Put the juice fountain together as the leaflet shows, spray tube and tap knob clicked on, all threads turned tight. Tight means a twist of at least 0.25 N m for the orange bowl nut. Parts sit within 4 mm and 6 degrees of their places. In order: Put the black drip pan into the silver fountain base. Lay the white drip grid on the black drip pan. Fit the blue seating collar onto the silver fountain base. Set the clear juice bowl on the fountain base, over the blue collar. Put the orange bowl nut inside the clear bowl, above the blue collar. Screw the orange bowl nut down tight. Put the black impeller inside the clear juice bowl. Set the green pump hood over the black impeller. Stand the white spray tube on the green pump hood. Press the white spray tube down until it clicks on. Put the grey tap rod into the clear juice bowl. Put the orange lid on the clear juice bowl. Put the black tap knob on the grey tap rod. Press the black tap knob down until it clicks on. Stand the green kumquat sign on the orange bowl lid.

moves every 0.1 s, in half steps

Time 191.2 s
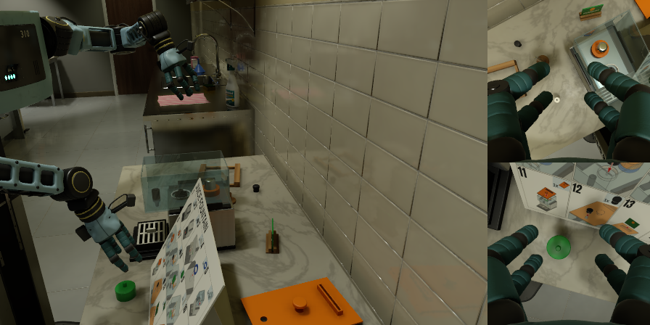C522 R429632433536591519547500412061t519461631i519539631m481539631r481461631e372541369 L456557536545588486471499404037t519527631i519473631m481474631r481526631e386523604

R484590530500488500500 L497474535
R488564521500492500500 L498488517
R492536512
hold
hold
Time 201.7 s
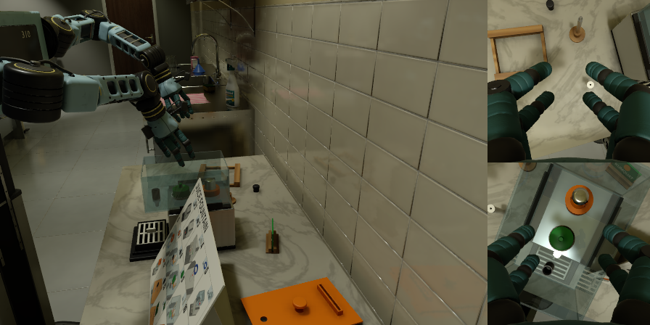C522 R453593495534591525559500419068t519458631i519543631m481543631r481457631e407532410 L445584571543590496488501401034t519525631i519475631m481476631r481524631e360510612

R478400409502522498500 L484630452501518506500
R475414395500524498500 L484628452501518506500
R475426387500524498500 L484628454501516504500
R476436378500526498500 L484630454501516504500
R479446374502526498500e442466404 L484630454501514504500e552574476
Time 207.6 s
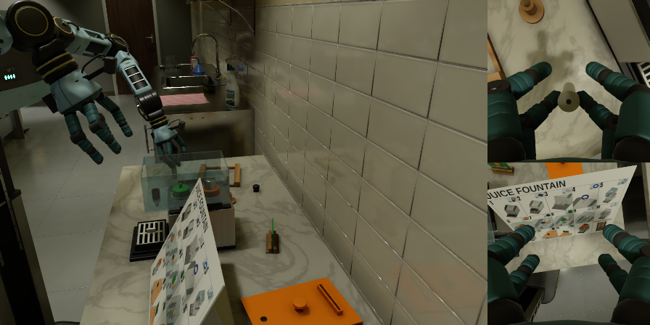C522 R441554406546589503506501400068t519458631i519543631m481543631r481457631e355515358 L440617549536592488468501405034t519525631i519475631m481485632r481515632e377530607

L508370453
L512376442
L514380432
L520390420e558508475
L523400409
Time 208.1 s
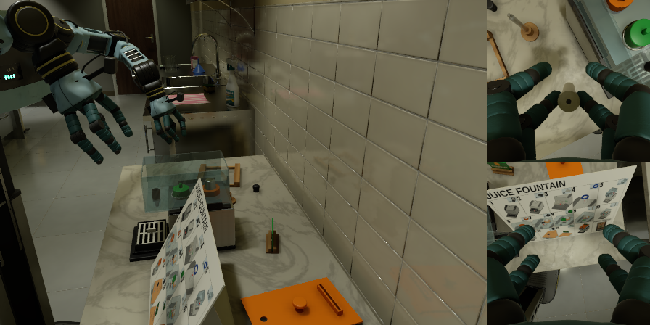C522 R441554406546589503506501400068t519458631i519543631m481543631r481457631e355515358 L443592537536593488468500405034t519525631i519475631m481485632r481515632e381527606

L529414398
L533432388
L537460379
L539490377
L536528384
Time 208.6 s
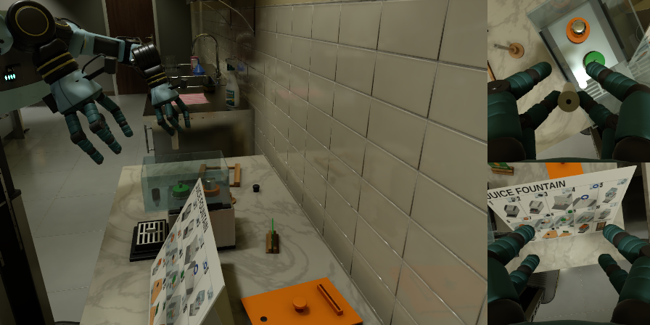C522 R441554406546589503506501400068t519458631i519543631m481543631r481457631e355515358 L450580514536593488468500405034t519525631i519475631m481485632r481515632e401534591

L529558398
L518576422
L509578447
L502568473
L498554490
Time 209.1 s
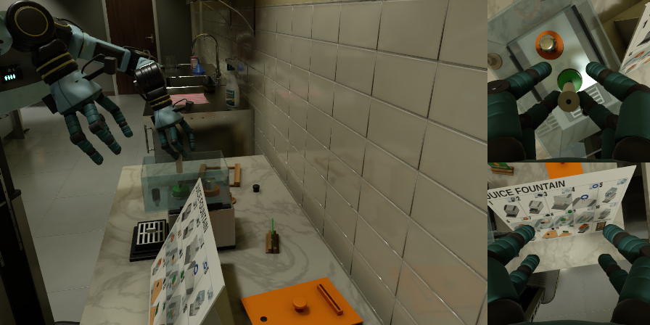C522 R441554406546589503506501400068t519458631i519543631m481543631r481457631e354515358 L455593498536593489468501405034t519525631i519475631m481485632r481515632e409542576

L498534500
hold
hold
hold
hold
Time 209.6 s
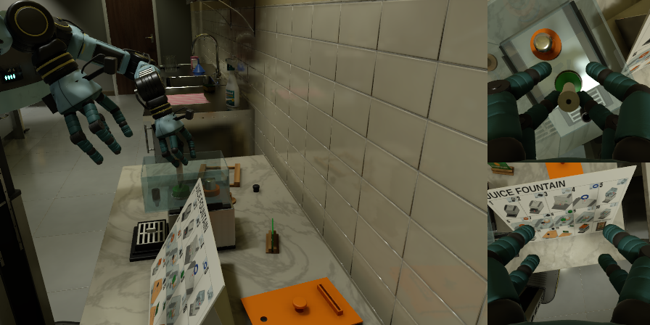C522 R441554406546589503506501400068t519458631i519543631m481543631r481457631e354515358 L455597497536593488468500405034t519525631i519475631m481485632r481515632e409544576

L498508502500500502500
L499518504503500503500
L499524504
L498526502
L498524502
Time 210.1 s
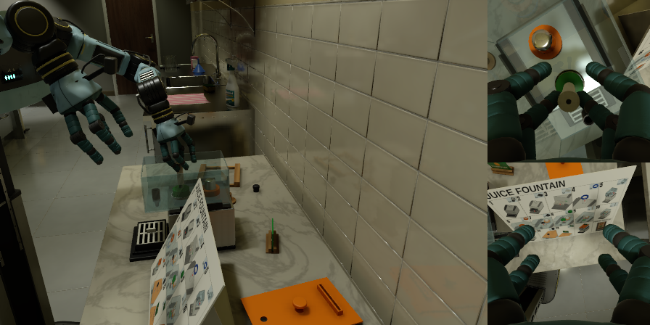C522 R441554406546589503506501400068t519458631i519543631m481543631r481457631e354515358 L455601498535593489468501405034t519525631i519475631m481485632r481515632e409545575

L497522503
hold
hold
L498502500
hold
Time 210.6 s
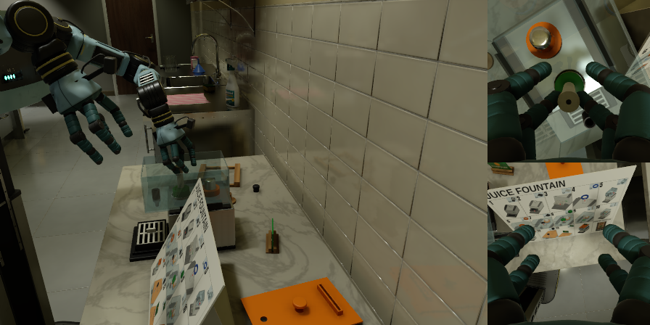C522 R441554406546589503506501400068t519458631i519543631m481543631r481457631e354515358 L455604498535593489468501405034t519525631i519475631m481485632r481515632e408546575

hold
hold
Lt500482499i500510501m500488500r500513500
Li500511500m500489499r500511499
Li500512500r500511499
Li500513498m500491499r500508499
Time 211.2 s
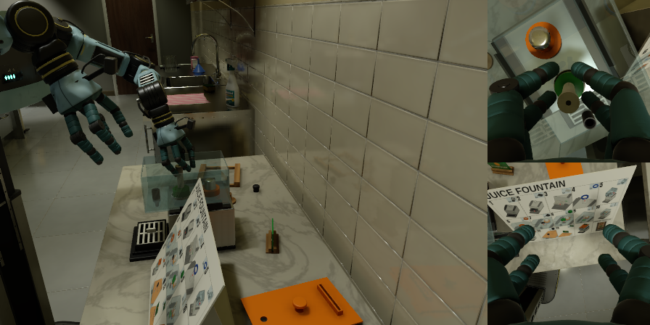C522 R441554406546589503506501400068t519458631i519543631m481543631r481457631e354515358 L455604498534593490468501405008t519508630i519484631m481477632r481524632e408546575

L498498502m500497500r500502500
Lm500499500
Lm500501500r500498500
hold
Li500501500
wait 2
L498484500498500500500
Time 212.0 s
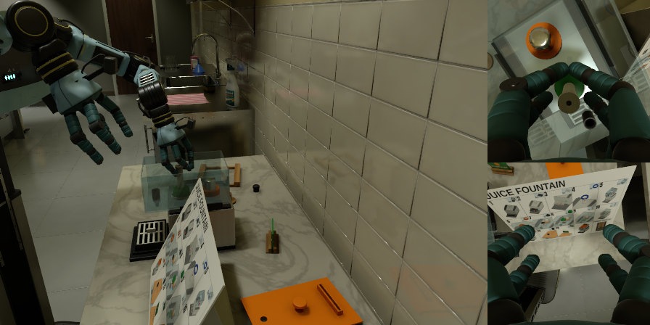C522 R441554406546589503506501400068t519458631i519543631m481543631r481457631e354515358 L455604498535593489468501405000t519507630i519492630m481474632r481526632e408546575

L494472501
L485470505498502500500
L470478511
L459488517
L453496518
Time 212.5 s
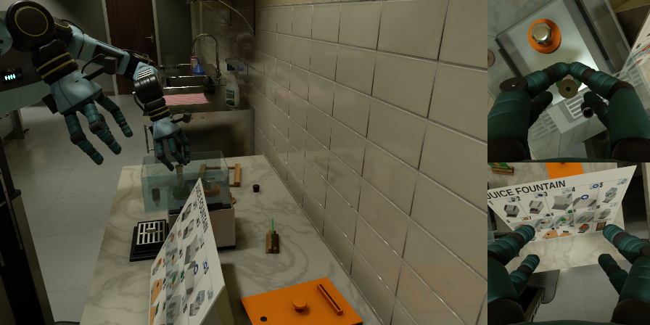C522 R441554406546589503506501400068t519458631i519543631m481543631r481457631e354515358 L451600499534593488467500405000t519507630i519492630m481474632r481526632e407544578

L462504514
L475512509
L489518504
L494520501
L498522500
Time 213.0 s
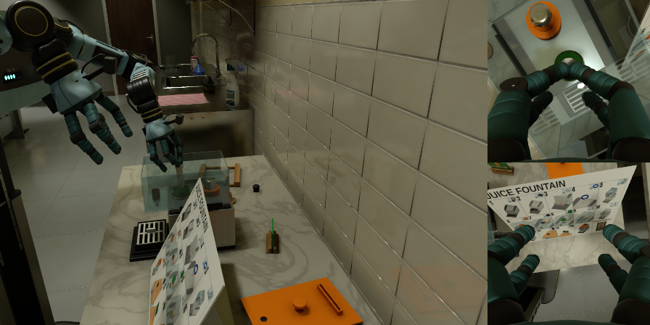C522 R441554406546589503506501400068t519458631i519543631m481543631r481457631e354515358 L447602501534593488467500405000t519507630i519493630m481474632r481526632e405545580

L496524501i500501500
L498528502t499499500i500502500
L498530502t498498501
Li500503501
L499528504t497498501i500504501
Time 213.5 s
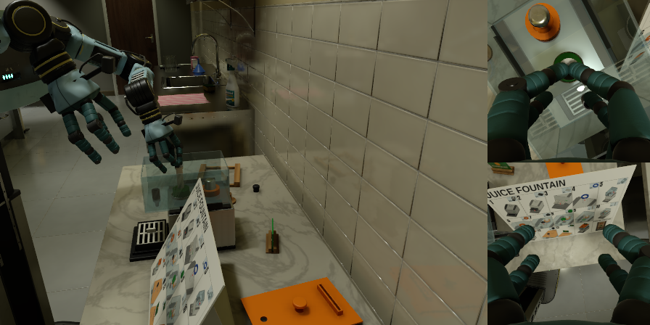C522 R440553406547588503506501400068t519458631i519543631m481543631r481457631e355515359 L447602500537592487467500405000t519506630i519492630m481474632r481526632e405546580

R504500501 L499512504t497498501i500506501
L499496504502500508500i500507501
L501484504
L498478502t501500498i500500498
L496478501
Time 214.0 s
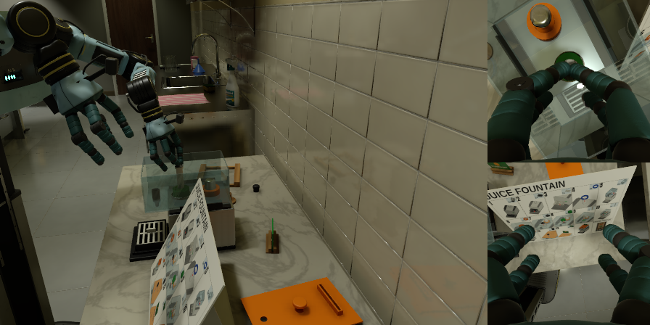C522 R441554406546589503506501400068t519458631i519543631m481543631r481457631e355515359 L447600501534593488467500405000t517507632i519494632m481474632r481526632e405545580

L496484501
L512492497t500499500
L531498491
L544506486i500501500
L546514486
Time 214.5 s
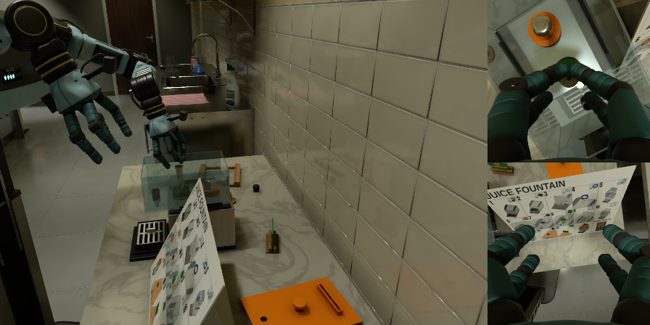C522 R441553406546589503506501400068t519458631i519543631m481543631r481457631e354515358 L451599499533593488467500405000t518507631i519492630m481474632r481526632e407544578

L532524489
L515530495
L502524500
hold
hold
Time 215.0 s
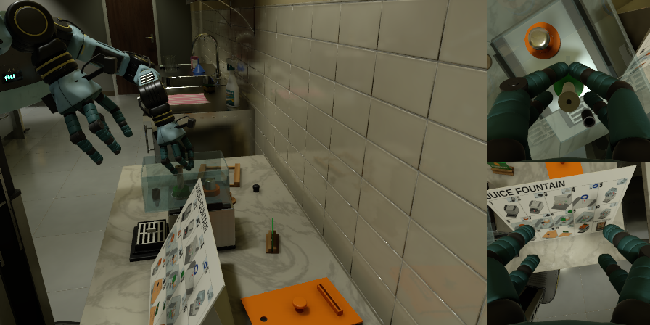C522 R441554406546589503506501400068t519458631i519543631m481543631r481457631e354515358 L455603498534593488467500405000t518507631i519492631m481474632r481526632e408546575

L498502502
hold
hold
hold
Lt500511500i500491500m500508499r500493499
Lt500519500i500489500m500514499r500487499
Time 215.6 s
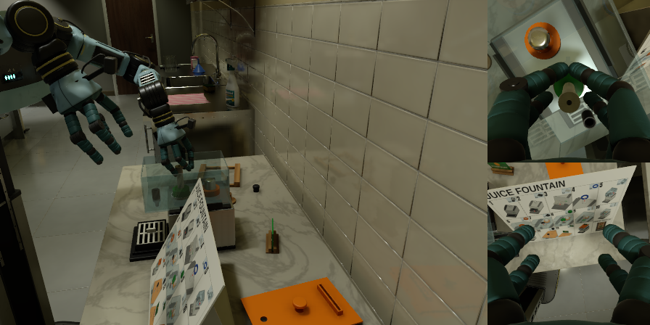C522 R441554406546589503506501400068t519458631i519543631m481543631r481457631e354515358 L455604498534593488467500405001t518509631i519491631m481475631r481524631e408546575

Li500489500m500513499r500487499
Li500488501m500513499r500487499
Lt500503500m500513498r500487498
Lm500514497r500486497
Li500497500m500515496r500485496
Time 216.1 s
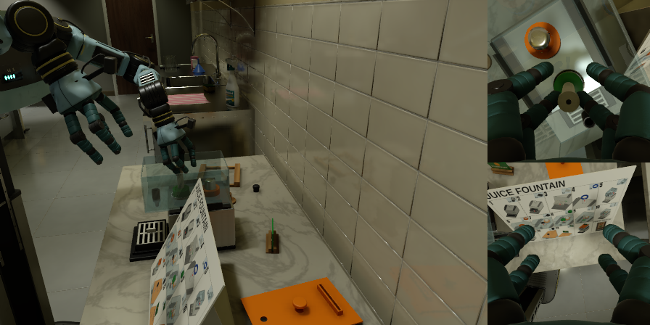C522 R441554406546589503506501400068t519458631i519543631m481543631r481457631e354515358 L455604498534593488467500405033t518526631i519476631m481485632r481515632e408546575

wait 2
L498498500
L498496500
L498494500
L498492502
L498492502
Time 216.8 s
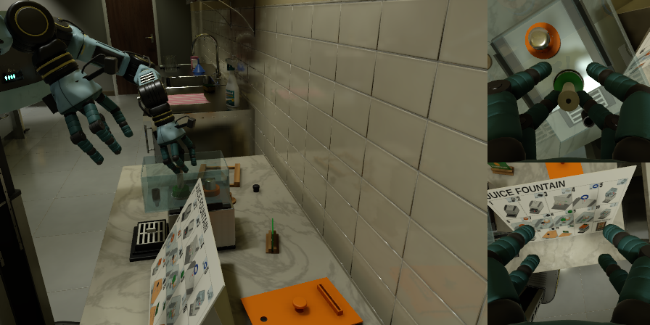C522 R441554406546589503506501400068t519458631i519543631m481543631r481457631e354515358 L455603498534593488467500405034t518526631i519475631m481485633r481515633e408546575

hold
hold
hold
hold
L498502500
L498506500
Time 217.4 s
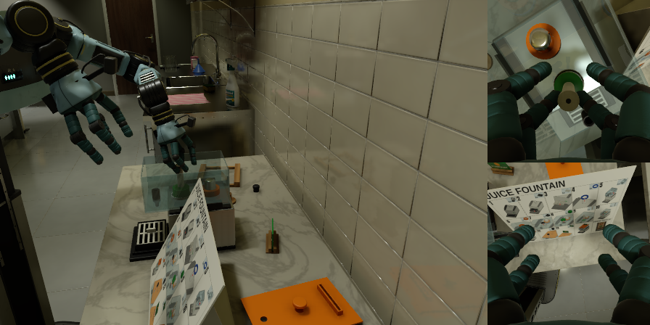C522 R441554406546589503506501400068t519458631i519543631m481543631r481457631e354515358 L455603498534593488467500405034t518526631i519475631m481485633r481515633e408546575

L498510500
L498510502
hold
hold
hold
hold
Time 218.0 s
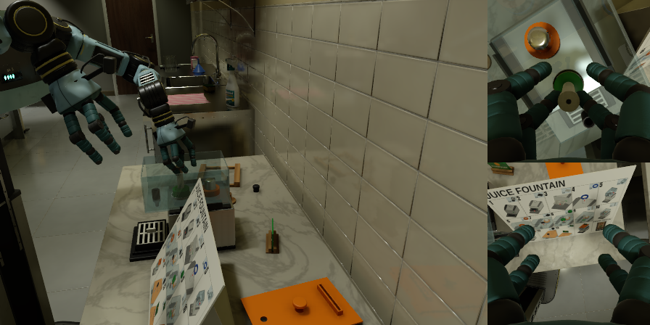C522 R441554406546589503506501400068t519458631i519543631m481543631r481457631e354515358 L455604498534593488467500405034t518526631i519475631m481485633r481515633e408546575

L498504502m500507498r500493498
Lm500499500r500501500
Lt500502500i500498500m500498500r500502500
Lt500505500i500495500m500496500r500504500
Lt500508500i500492500m500487499r500512499
L498500502t500503500i500497500m500485498r500515498
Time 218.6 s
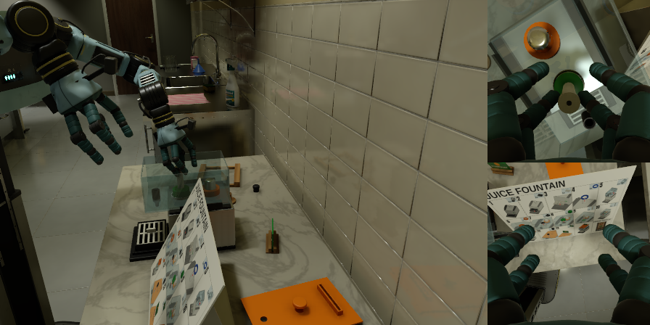C522 R441554406546589503506501400068t519458631i519543631m481543631r481457631e354515358 L455604498534593488467500405043t518530631i519471631m481480633r481520633e408546575

Lt500499500i500501500m500490498r500510498
Lt500497500i500502500
Lm500500499r500500499
hold
hold
L498482500
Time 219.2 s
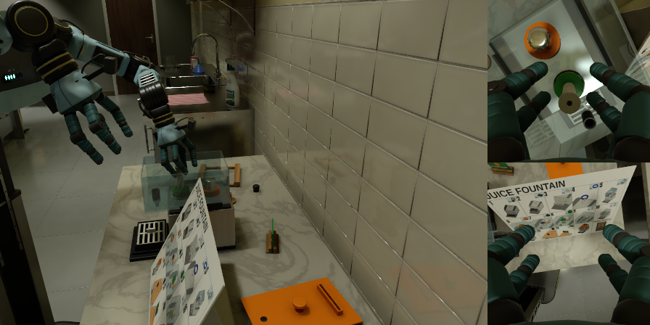C522 R441554406546589503506501400068t519458631i519543631m481543631r481457631e354515358 L455604498534593488467500405042t518529631i519471631m481471631r481529631e408546575

L498464502
L499448506
L503440514
L518436537500498500500
L534438562500496498500
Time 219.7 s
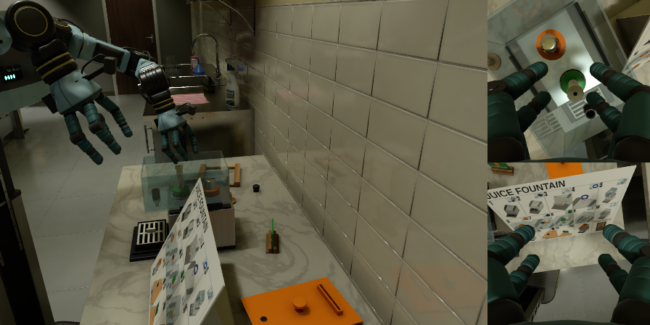C522 R441554406546589503506501400068t519458631i519543631m481543631r481457631e354515358 L457593501534593488468500405042t518529631i519471631m481471631r481529631e408542577

L550450589500492498500
L558466608500490498500
L560486618500490498500
L557502621500490498500
L553524622501488496500
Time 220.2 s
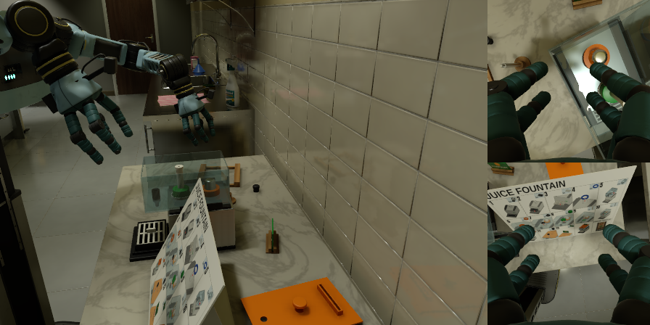C522 R441554406546589503506501400068t519458631i519543631m481543631r481457631e354515358 L469589523536593490474499403042t518529631i519471631m481471631r481529631e403536588

L548542618501488496500
L545562611501488496500
L541576604499488496500
L539586596499490496500
L540592590499492496500
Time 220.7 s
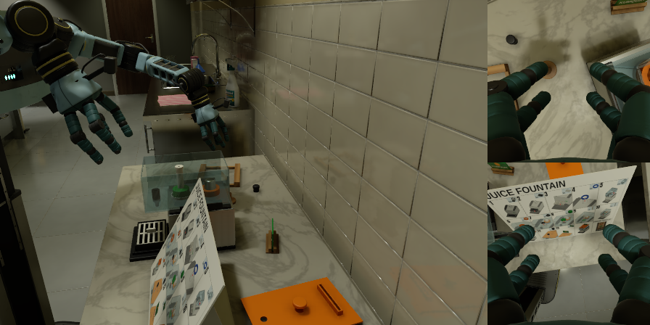C522 R441553406546589503506501400068t519458631i519543631m481543631r481457631e354515358 L479603545538592492482499402042t518529631i519471631m481471631r481529631e397537594

L540592581501494496500
L540588573501494496500
L533570556
L523552540
L513528522
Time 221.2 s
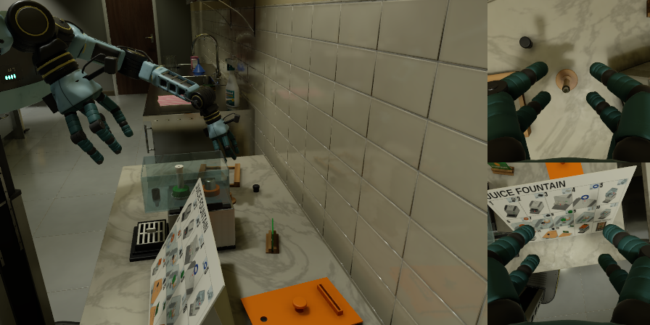C522 R441554406546589503506501400068t519458631i519543631m481543631r481457631e354515358 L486619559540591494485500401042t518529631i519471631m481471631r481529631e398542591

L504514509
hold
hold
hold
L496514499t500495500i500506500m500505500r500495500
L496532499
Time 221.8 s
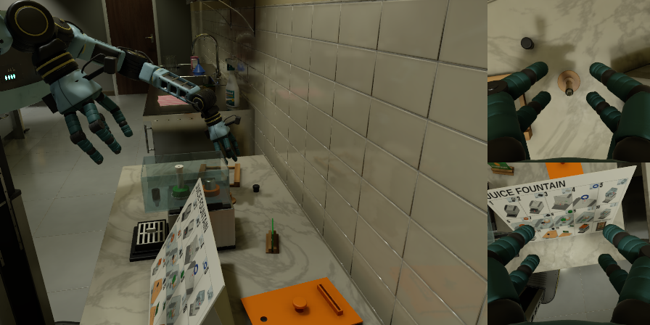C522 R441554406546589503506501400068t519458631i519543631m481543631r481457631e354515358 L487620559540591494485500401040t518528631i519472631m481472631r481528631e398543590

L496548499t500495500m500505500r500495500
L495552497500502500500t500492498i500513497m500513497r500487497
L496550499t500499500i500502500m500501500r500499500
L496542499i500499500
L496528501
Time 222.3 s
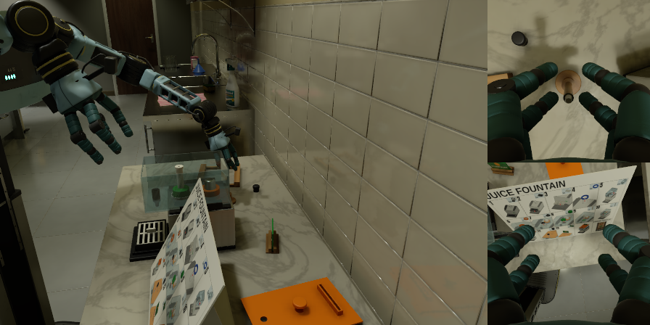C522 R441554406546589503506501400068t519458631i519543631m481543631r481457631e354515358 L486630559540591494484500401026t518522631i519480631m481479630r481521630e399547586

hold
hold
hold
hold
Lm500511500r500489500
Lm500512499r500488499
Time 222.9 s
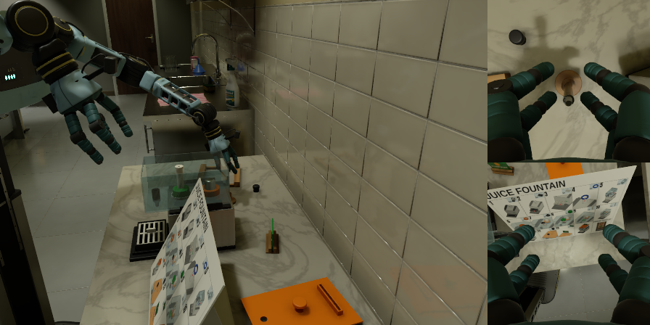C522 R441554406546589503506501400068t519458631i519543631m481543631r481457631e354515358 L486632559540591494484500401029t518523631i519478631m481481631r481519631e399548585

Lm500513499r500487499
Lm500512498r500488498
Lm500512497r500488497
Lm500514496r500486496
Lm500515495r500485495
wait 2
L498484500
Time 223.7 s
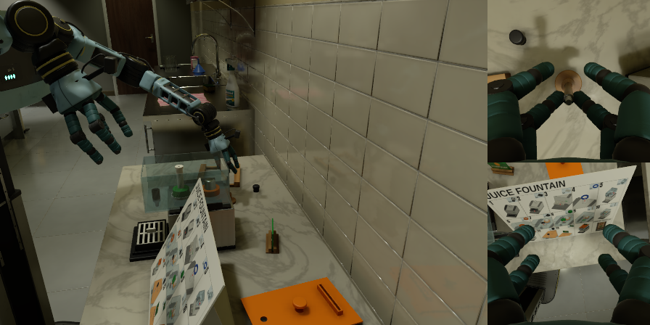C522 R441554406546589503506501400068t519458631i519543631m481543631r481457631e354515358 L486632559540591494484500401029t518523631i519478631m481488632r481512632e399548585

L498466500
L500446500
L498436498
L494424491500502500500e499464525
L489414480500506500500
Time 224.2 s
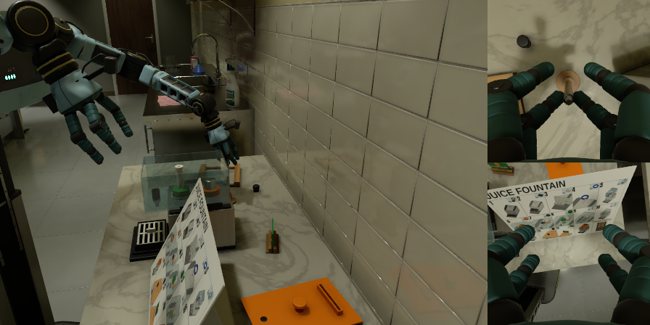C522 R441554406546589503506501400068t519458631i519543631m481543631r481457631e354515358 L486624559540591494484500401029t518523631i519478631m481488632r481512632e398543589

L483398467500512500500
L475388458500518502500
L465382452500522502500
L458382448500526500500
L449386444500528500500
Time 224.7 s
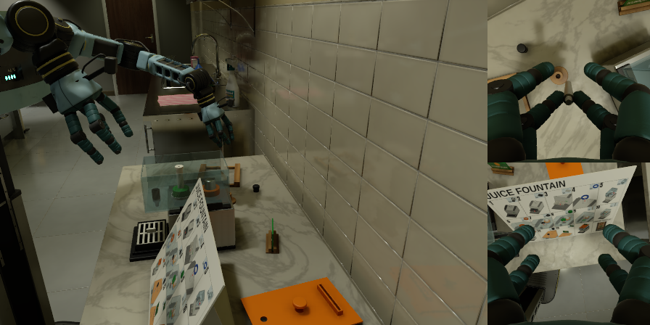C522 R441554406546589503506501400068t519458631i519543631m481543631r481457631e354515358 L481600550539591489472501404029t518523631i519477631m481488632r481512632e395534596

L444390440498528500500
L439394437498530502500
L436400432498530502500
L431406427500532502500
L426414424500532502500
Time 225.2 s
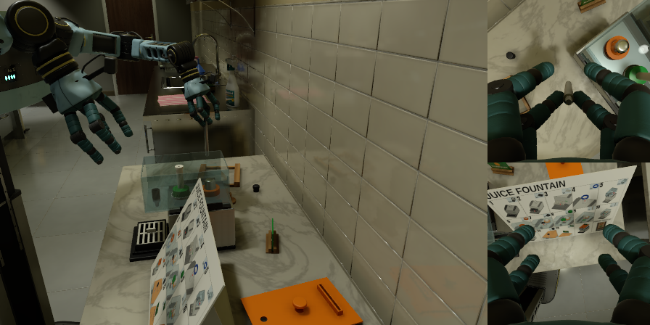C522 R441554406546589503506501400068t519458631i519543631m481543631r481457631e354515358 L469578537536591481453501412029t518523631i519477631m481488632r481512632e393528599

L421422419500532502500
L420430413498530502500
L415446408498530502500
L414460404498528500500
L413486400498528500500
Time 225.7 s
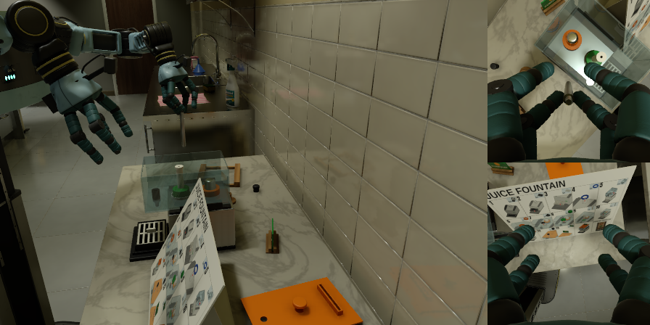C522 R441554406546589503506501400068t519458631i519543631m481543631r481457631e354515358 L453565519531591474436501424029t518523631i519477631m481488632r481512632e396526597

L415512402500524500500
L423546408500520502500e538526459
L434572420498516502500
L450586439
L464588457498506500500
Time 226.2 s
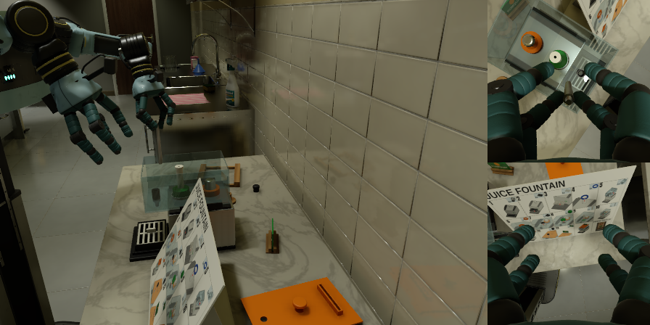C522 R441554406546589503506501400068t519458631i519543631m481543631r481457631e355515358 L438574500527592470426500433029t518523631i519477631m481488632r481512632e403532590

L476574476
L485556489
L493532497
hold
L498504500
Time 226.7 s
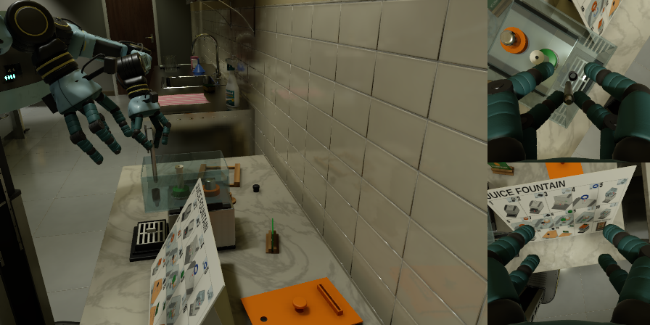C522 R441554406546589503506501400068t519458631i519543631m481543631r481457631e354515358 L435585497527591470425500434029t518523631i519477631m481488632r481512632e403537588

hold
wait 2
L498500500
L499500494
L498500490
L499500488
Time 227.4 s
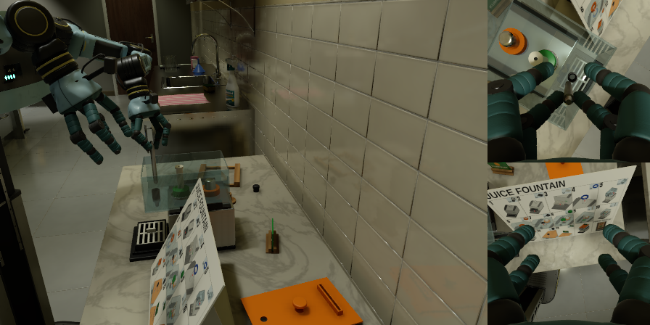C522 R441554406546589503506501400068t519458631i519543631m481543631r481457631e354515358 L435586496527591470425500434029t518523631i519477631m481488632r481512632e403538587

L499502488
L497504488
L497506488
L498508490
L498508492
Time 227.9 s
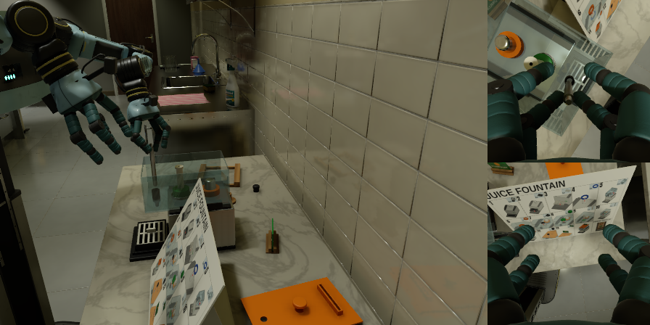C522 R441554406546589503506501400068t519458631i519543631m481543631r481457631e354515358 L436587493527592470425500434029t518523631i519477631m481488632r481512632e405539585

L499508496
L498506498498500500500
L498506500
L497506503
L497506503
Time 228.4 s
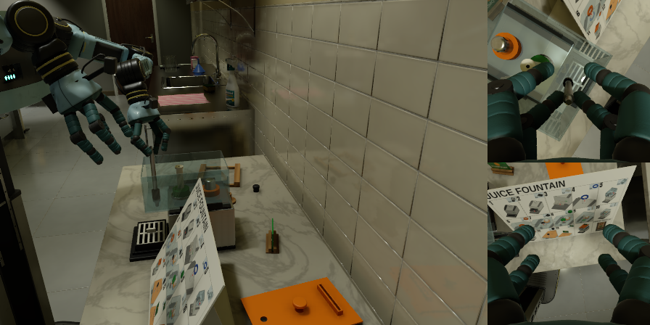C522 R441554406546589503506501400068t519458631i519543631m481543631r481457631e354515358 L436588492527591469425499434029t518523631i519477631m481488632r481512632e405540584

L498508502
L498508500
L498508500
L498508500
L498510500
